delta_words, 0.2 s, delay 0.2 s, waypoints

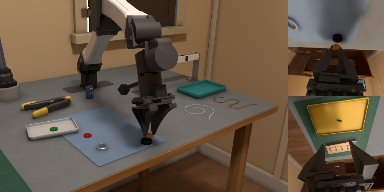R -447 273 535, 1 100 2, 73 -2 69, 75. L 24 352 714, 16 93 -32, 89 0 45, 21. Camera 391, 1 34 94, 100 -3 0

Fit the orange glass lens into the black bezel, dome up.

R right 0 L left 4 down 16 away 11 tipaway 3 tipleft 1 close 1
